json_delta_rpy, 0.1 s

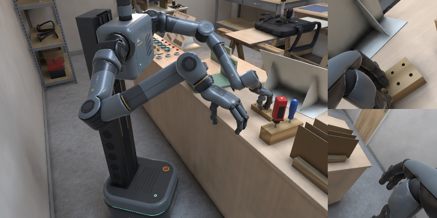R 558 -422 338, 12 -3 -99, 96 -26 13, 67, tips 17 5 124, 27 88 125, 6 88 124, -16 89 121. L 715 169 47, 0 0 -100, -76 -65 0, 18, tips 17 -29 123, 25 -64 125, 6 -64 124, -13 -40 67. Base. Camera 583 -1092 814, -28 80 -54, 95 29 -6

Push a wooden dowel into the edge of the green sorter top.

{}
